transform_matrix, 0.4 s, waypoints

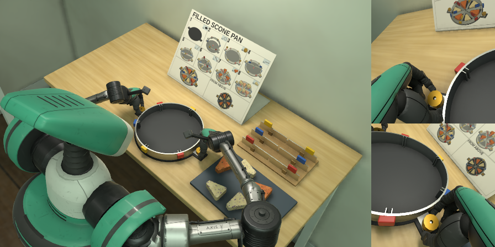R 495 -25 888, -16 18 -97, 76 64 -1, 18, tips 16 24 124, 15 70 126, 7 43 71, -10 40 63, -22 39 56. L 477 280 889, 15 -19 -97, -75 -66 1, 19, tips 16 -23 124, 15 -70 125, 6 -43 70, -10 -40 59, -22 -40 54. Base. Camera -170 -585 2002, 48 46 -75, 70 -71 1
right matrix: -0.624 0.764 -0.163 0.495 0.744 0.645 0.177 -0.025 0.240 -0.011 -0.971 0.888; gripper: 0.018; thumb: 0.016 0.024 0.124; index: 0.015 0.070 0.126; middle: 0.007 0.043 0.071; ring: -0.010 0.040 0.063; little: -0.022 0.039 0.056
left matrix: 0.642 -0.751 0.155 0.477 -0.727 -0.661 -0.188 0.280 0.243 0.008 -0.970 0.889; gripper: 0.019; thumb: 0.016 -0.023 0.124; index: 0.015 -0.070 0.125; middle: 0.006 -0.043 0.070; ring: -0.010 -0.040 0.059; little: -0.022 -0.040 0.054
base: 0.000 0.000 0.000

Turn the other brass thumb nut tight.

right matrix: -0.538 0.831 -0.144 0.494 0.808 0.557 0.194 -0.024 0.241 -0.012 -0.970 0.888; gripper: 0.011; thumb: 0.014 0.026 0.124; index: 0.015 0.067 0.126; middle: 0.006 0.043 0.074; ring: -0.010 0.040 0.066; little: -0.021 0.039 0.060
left matrix: 0.559 -0.819 0.133 0.478 -0.793 -0.574 -0.204 0.281 0.243 0.009 -0.970 0.888; gripper: 0.013; thumb: 0.015 -0.027 0.124; index: 0.015 -0.066 0.125; middle: 0.006 -0.043 0.075; ring: -0.010 -0.040 0.066; little: -0.021 -0.039 0.060
